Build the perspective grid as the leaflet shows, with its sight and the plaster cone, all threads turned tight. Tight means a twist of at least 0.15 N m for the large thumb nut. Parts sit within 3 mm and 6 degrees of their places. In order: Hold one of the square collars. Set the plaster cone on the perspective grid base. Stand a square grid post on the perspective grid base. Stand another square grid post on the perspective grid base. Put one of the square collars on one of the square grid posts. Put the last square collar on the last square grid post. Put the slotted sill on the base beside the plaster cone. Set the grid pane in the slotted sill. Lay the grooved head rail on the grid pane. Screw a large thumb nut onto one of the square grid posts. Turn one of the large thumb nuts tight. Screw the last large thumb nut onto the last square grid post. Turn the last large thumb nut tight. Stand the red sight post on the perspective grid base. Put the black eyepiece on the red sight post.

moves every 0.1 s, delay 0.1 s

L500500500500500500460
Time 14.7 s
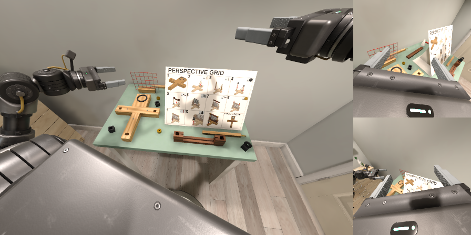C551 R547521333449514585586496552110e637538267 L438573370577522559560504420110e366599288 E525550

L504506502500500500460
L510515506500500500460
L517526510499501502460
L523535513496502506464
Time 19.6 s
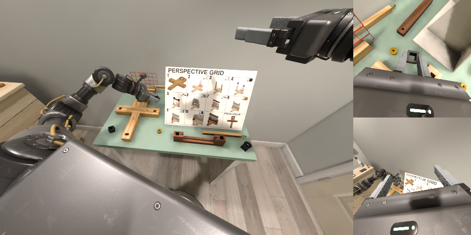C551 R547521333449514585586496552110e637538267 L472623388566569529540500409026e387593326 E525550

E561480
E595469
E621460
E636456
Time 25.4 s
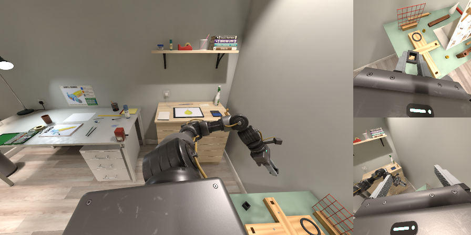C532 R612528245545514588589496455110e602544130 L619630338560570460445500417026e525600375 E583531

B500500582
B500500583
B500500580
R500500500 B500500579
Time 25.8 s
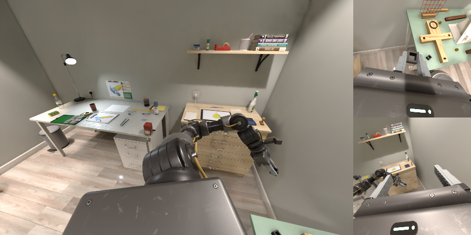C532 R612528245545514588589496455110e602544131 L619630338560570460445500417026e525600375 E583531

B500500574
B500500570
B500500566
B500500559
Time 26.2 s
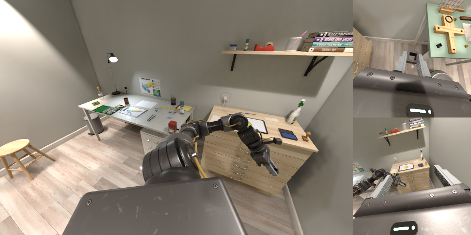C532 R612528245545514588589496455110e602544131 L619630338560570460445500417026e525600376 E583531

B500500552
R500499498 B500500545
L501499499 B500500537
L501499498 B500500529
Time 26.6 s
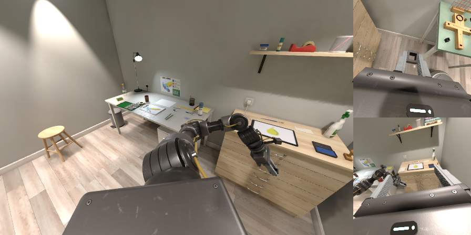C532 R612527245545514588589496455110e603544132 L619630338560570460445500417026e523600376 E583531

R500500498 B500500519
B500500510
R500500498 L501500498500501500500
hold
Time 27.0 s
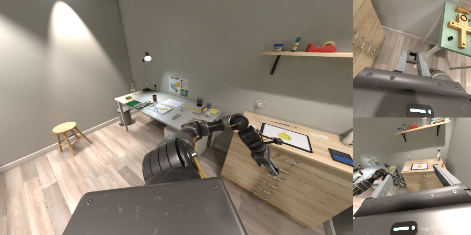C532 R612527244545514588589496455110e605544133 L619630337560570460445500417026e521600376 E583531

hold
hold
hold
E499501
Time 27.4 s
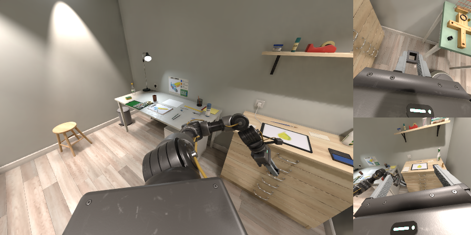C532 R612527244545514588589496455110e605544134 L619630337559570460444500417026e522600376 E583531

E488501
E466503
E437504
E408507
